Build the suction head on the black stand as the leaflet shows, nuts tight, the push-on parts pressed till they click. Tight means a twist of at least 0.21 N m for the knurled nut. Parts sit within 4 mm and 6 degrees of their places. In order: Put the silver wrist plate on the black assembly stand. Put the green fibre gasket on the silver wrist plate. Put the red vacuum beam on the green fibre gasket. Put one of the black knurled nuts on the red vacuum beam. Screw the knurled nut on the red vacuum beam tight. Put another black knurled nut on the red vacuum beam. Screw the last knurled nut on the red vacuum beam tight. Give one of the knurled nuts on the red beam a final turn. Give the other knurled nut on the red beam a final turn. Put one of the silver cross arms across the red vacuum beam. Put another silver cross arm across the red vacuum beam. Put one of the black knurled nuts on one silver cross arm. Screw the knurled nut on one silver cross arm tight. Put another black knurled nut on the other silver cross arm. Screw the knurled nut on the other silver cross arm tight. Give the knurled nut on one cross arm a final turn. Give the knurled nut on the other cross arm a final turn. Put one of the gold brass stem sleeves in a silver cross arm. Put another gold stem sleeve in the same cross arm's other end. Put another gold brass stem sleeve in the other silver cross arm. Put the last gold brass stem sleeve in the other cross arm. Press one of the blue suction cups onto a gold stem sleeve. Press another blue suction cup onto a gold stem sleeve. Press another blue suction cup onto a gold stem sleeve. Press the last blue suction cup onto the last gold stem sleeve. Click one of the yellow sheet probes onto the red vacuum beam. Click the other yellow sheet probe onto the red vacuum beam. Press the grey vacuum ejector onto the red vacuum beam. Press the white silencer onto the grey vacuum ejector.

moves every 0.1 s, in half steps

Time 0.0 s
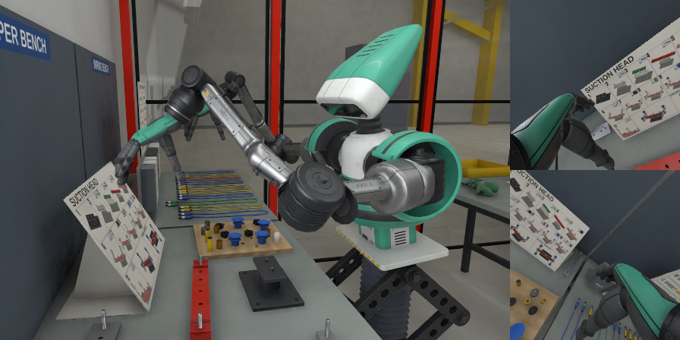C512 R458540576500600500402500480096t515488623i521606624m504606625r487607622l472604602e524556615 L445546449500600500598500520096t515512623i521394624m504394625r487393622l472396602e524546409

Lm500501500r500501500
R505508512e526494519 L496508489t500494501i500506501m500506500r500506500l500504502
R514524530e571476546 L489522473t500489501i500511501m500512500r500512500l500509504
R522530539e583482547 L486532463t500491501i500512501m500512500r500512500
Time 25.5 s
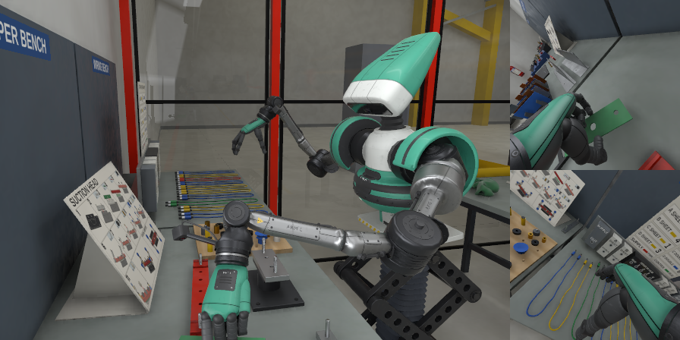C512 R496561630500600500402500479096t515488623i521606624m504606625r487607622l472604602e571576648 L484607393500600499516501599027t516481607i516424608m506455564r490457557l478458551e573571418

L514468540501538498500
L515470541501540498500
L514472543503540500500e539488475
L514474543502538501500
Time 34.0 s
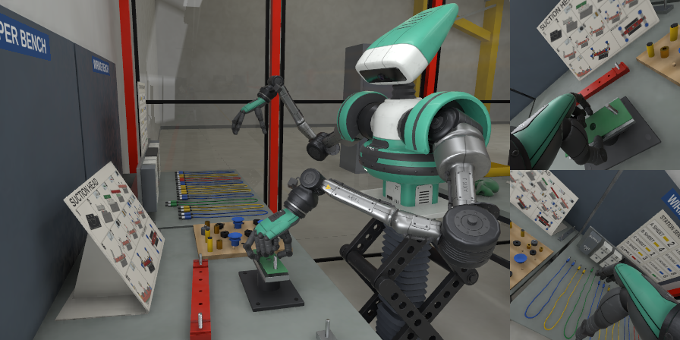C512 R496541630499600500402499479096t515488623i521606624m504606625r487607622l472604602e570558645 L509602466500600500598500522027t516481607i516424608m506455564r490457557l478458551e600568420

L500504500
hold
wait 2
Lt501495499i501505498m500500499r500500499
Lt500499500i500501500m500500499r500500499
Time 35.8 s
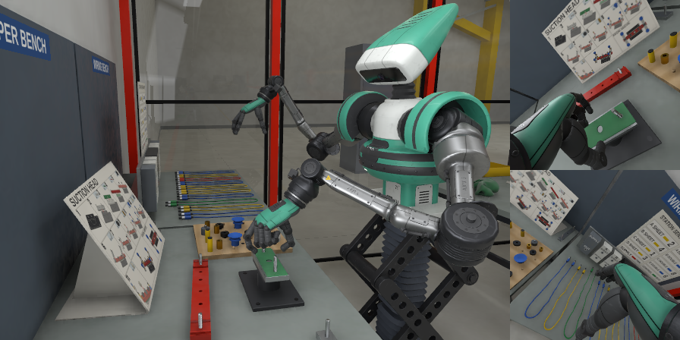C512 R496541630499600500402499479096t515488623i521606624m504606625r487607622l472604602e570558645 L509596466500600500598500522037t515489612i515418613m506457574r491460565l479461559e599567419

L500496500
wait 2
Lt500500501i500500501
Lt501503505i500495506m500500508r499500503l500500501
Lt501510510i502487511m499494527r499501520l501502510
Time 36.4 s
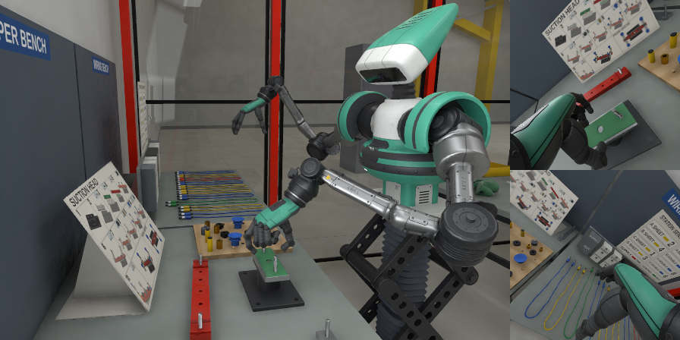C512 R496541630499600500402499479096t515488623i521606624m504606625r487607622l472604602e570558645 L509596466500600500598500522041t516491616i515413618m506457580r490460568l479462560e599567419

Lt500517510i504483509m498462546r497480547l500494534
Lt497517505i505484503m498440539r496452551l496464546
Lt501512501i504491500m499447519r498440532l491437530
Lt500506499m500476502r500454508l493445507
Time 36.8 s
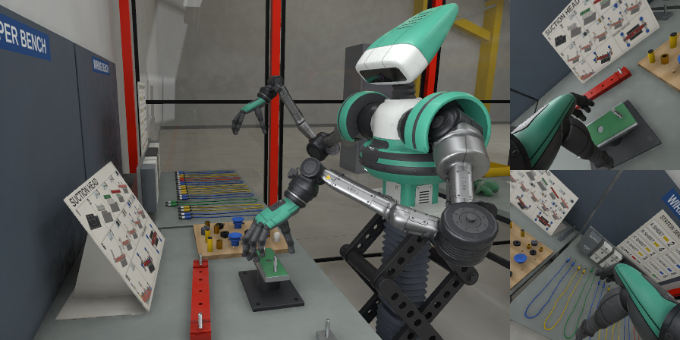C512 R496541630499600500402499479096t515488623i521606624m504606625r487607622l472604602e570558645 L509596466500600500598500522096t515511623i520394624m504398626r487408624l473414609e599567419

Lm500491499r501481499l498474496
Lr500491498l501492497
Lr500496499l500495497
hold
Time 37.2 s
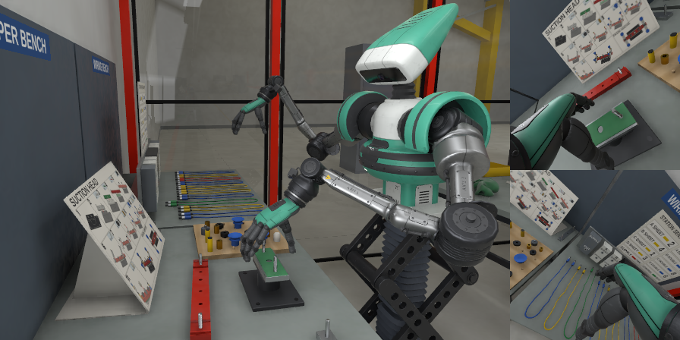C512 R496541630499600500402499479096t515488623i521606624m504606625r487607622l472604602e570558645 L509596466500600500598500522096t515512623i521394624m504394625r487394622l472398603e599567419

hold
L498496499t500498501i500502501m500502501l499500500
L487486494t500488502i500510502m500507501r500506500l500506503
L469476490500502500500t500483501i500515501m500513500r500511500l500510505
L441478480500504500500i500512500m500511500r500511500l500511504
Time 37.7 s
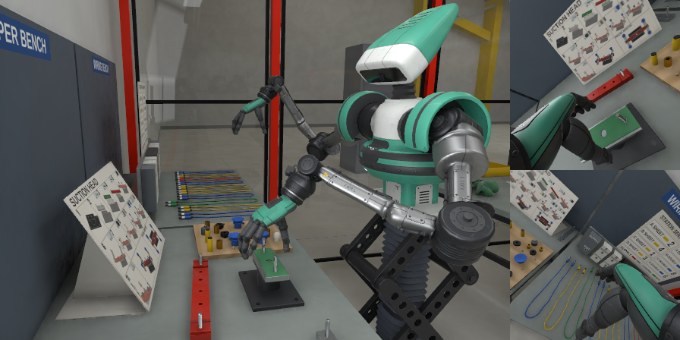C512 R496540630499600500402499479096t515488623i521606624m504606625r487607622l472604602e570558645 L506593465500600500598500522083t515501625i521405626m504401626r487400622l472405607e596566420

L419486472500506500500t500490500i500509500m500511500r500511500l500508502e449490515
L406496469500506500500i500504500m500511500r500511500l500504501e444490521
L405506468502506501500t500495500i500504500m500505500r500509500l500502500e444492527
L405520468502506501500i500503500m500505500r500504500e446494531
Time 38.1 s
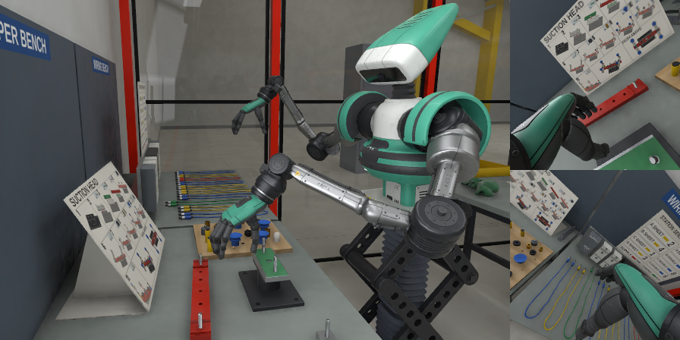C512 R495540630499600500402499479096t515488623i521606624m504606625r487607622l472604602e570557645 L487592459501600500598499517062t515491625i521413626m504414625r487414622l472413609e585565425

L409534469t500500499i500499500m500501500r500502500
L421550474499504502500t500494500i500503500m500503500
L435562478499506502500t500500501i500501500m500501500
L460560485t500497501m500502500
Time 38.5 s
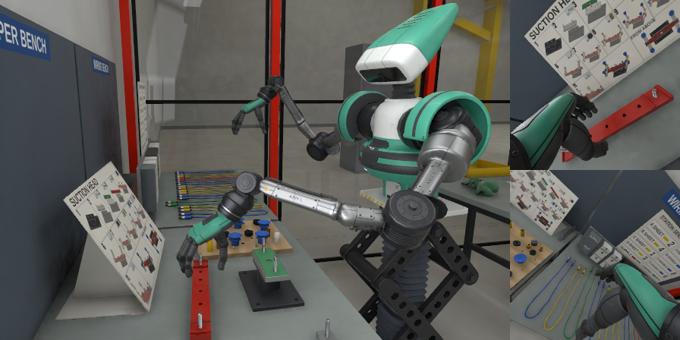C512 R495541630499600500402499479096t515488623i521606624m504606625r487607622l472604602e570558645 L470602454502600501599498513056t515487624i521416626m504417626r487416622l472414609e575564432

L482550493t500502500i500501500m500500499
L495528496499500504500m500499500
Lm500499500
Lt500501500
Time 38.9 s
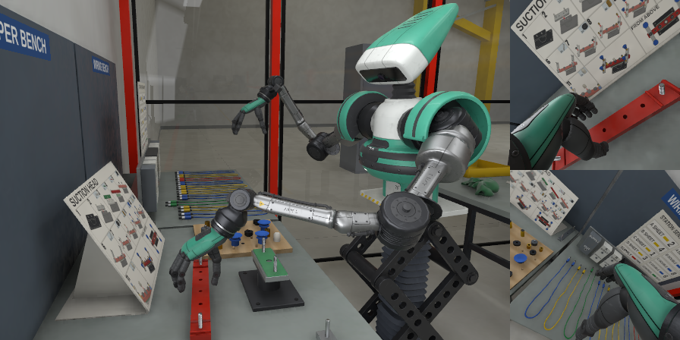C512 R496541630499600500402499479096t515488623i521606624m504606625r487607622l472604602e570558645 L468609453500600500599500513058t515489625i521417626m504416625r487416622l472414609e574565434

hold
hold
L500500500
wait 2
L503514503
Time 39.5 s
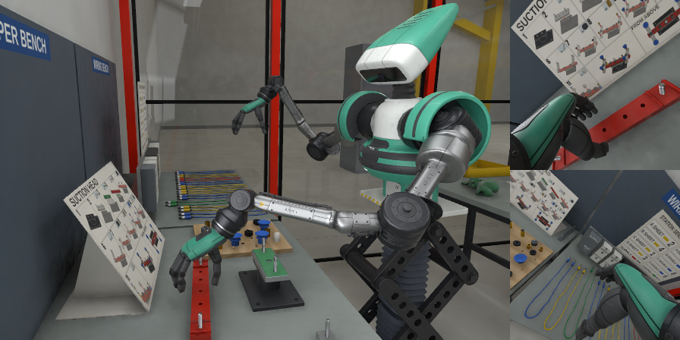C512 R496541630499600500402499479096t515488623i521606624m504606625r487607622l472604602e570558645 L468609453500600500599500513058t515489625i521417626m504416625r487416622l472414609e574566434

L506528505
L505536504
L502532501
L500520500
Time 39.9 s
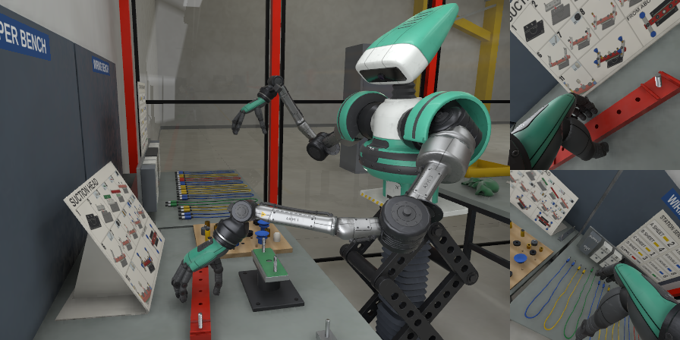C512 R496541630499600500402499479096t515488623i521606624m504606625r487607622l472604602e570558645 L469616453500600500599500513058t515489625i521417626m504416625r487416622l472414609e575568435

L500506500
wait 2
Lt500495500i500505500m500506500r500506500l500506500
Lt500489500i500511500m500511500r500511500l500512500
L500498500500498500500t500489500i500511500m500512500r500512500l500512500
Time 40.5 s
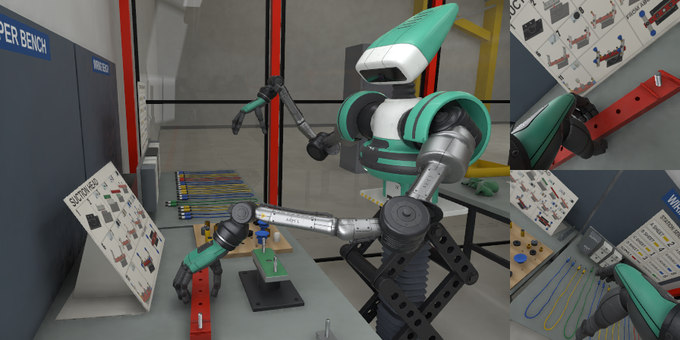C512 R496541630499600500402499479096t515488623i521606624m504606625r487607622l472604602e570558645 L468616453500600500599500513043t515482625i521424626m504425625r487424622l472423609e575568435

Lt500490500i500506500m500505500r500506500l500505500
Lt500501500i500505500m500505500r500505500l500504500
Lt501491498i500507499m500503499r500502499l500505500
L503496500t502478494i500512497m500506498r500504499
L507482501t503469490i500515495m500507497r500505499
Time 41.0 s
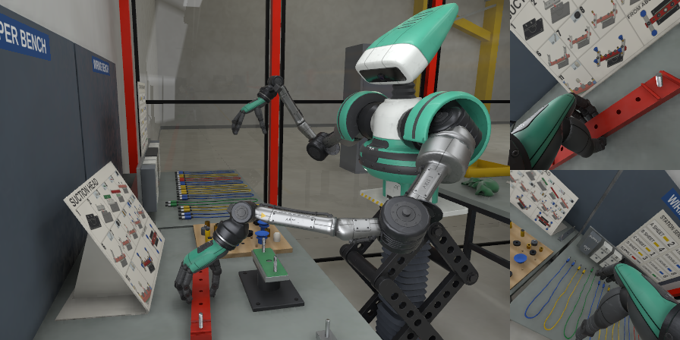C512 R495541630499600500402499479096t515488623i521606624m504606625r487607622l472604602e570558645 L468616453500600500599500514036t515480625i521429626m504428625r487428622l472430609e575568435

L513460503t503471491r500504499
L528434510500498500500t502471491i500518495m501510497r501505499l500502500
L547416515500496500500
L560412518500496500500t500473492i499518496e530486463
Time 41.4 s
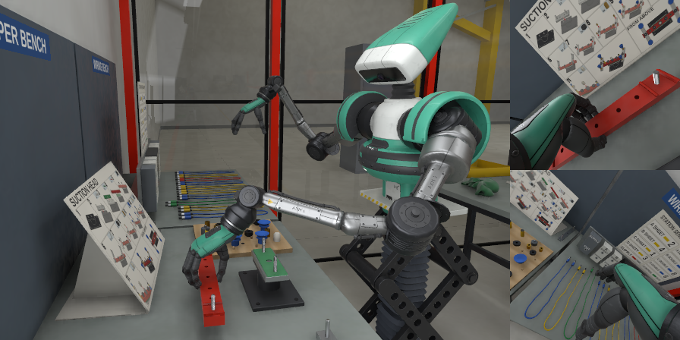C512 R495541630499600500402499479096t515488623i521606624m504606625r487607622l472604602e570557645 L473608454500600500599500515034t517478624i521429625m504429625r488429622l472432609e579567431

L564416519500496500500t500474492i499516496m500508498r500504499e530484463
L569422520500496500500t499477493i499514496m500507498r500503499e529486467
L570426521501496498500t499479495i500513497e530486470
L575432522501496498500t499481495i500512497m500506498r500502500e528486472
